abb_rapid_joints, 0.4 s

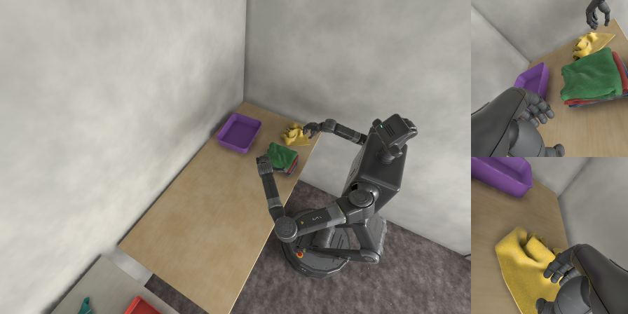R joints -11 37 6 126 13 -79 41, 374 -383 93, 7 -3 -100, 90 -42 8, 31, tips 15 23 124, 21 70 126, 4 70 126, -13 71 122, -28 73 109. L joints 67 44 -70 99 87 -52 -18, 491 93 203, 6 -13 -99, -42 89 -14, 41, tips 15 -19 124, 21 -75 125, 4 -74 125, -12 -75 122, -28 -77 109. Torso joints 346. Base. Camera 247 879 1383, 29 -52 -80, -87 -49 0
T_ROB_R: MoveAbsJ [-11.0,37.4,5.9,125.9,13.3,-78.6,40.8], vmax, fine, tool0;
T_ROB_R: g_MoveTo 31.5;
T_ROB_R: Set_thumb [14.6,23.5,124.0];
T_ROB_R: Set_index [20.7,69.8,125.6];
T_ROB_R: Set_middle [4.1,70.0,125.6];
T_ROB_R: Set_ring [-12.6,70.9,121.9];
T_ROB_R: Set_little [-28.0,73.0,109.0];
T_ROB_L: MoveAbsJ [67.4,44.5,-69.8,98.8,86.9,-52.2,-17.8], vmax, fine, tool0;
T_ROB_L: g_MoveTo 40.6;
T_ROB_L: Set_thumb [14.8,-19.0,124.2];
T_ROB_L: Set_index [21.0,-74.9,124.9];
T_ROB_L: Set_middle [4.0,-74.5,124.9];
T_ROB_L: Set_ring [-12.4,-75.0,121.6];
T_ROB_L: Set_little [-27.7,-77.0,109.1];
Set_torso [346.5];
Set_base [0.0,0.0,0.0];

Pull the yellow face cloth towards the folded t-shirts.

T_ROB_R: MoveAbsJ [-15.2,34.0,5.3,122.6,8.1,-72.7,42.6], vmax, fine, tool0;
T_ROB_R: g_MoveTo 31.7;
T_ROB_R: Set_thumb [14.7,23.2,124.1];
T_ROB_R: Set_index [20.7,70.0,125.6];
T_ROB_R: Set_middle [4.1,70.0,125.7];
T_ROB_R: Set_ring [-12.6,70.5,121.9];
T_ROB_R: Set_little [-28.0,72.5,109.0];
T_ROB_L: g_MoveTo 40.9;
T_ROB_L: Set_thumb [15.0,-18.7,124.3];
T_ROB_L: Set_index [21.1,-75.1,124.9];
T_ROB_L: Set_middle [4.0,-75.0,125.0];
T_ROB_L: Set_ring [-12.6,-74.2,121.7];
T_ROB_L: Set_little [-27.7,-76.8,109.1];
Set_base [0.0,0.2,0.0];
